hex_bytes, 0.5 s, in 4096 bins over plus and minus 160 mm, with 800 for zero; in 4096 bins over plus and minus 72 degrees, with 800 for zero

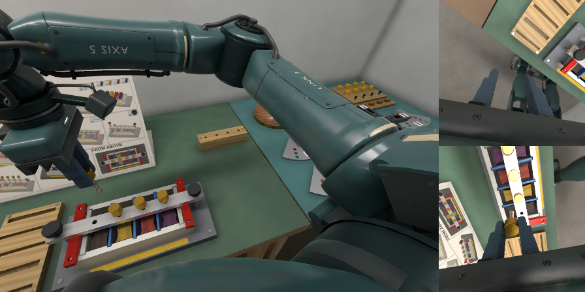R -229 259 201, 1 100 0, 32 0 -95, 21. L -422 228 4, 0 100 0, 75 0 66, 42. Base. Camera 470, 0 69 72, 100 0 0

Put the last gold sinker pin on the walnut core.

6998D0A43800800800FF28008008008008008009E3800800800
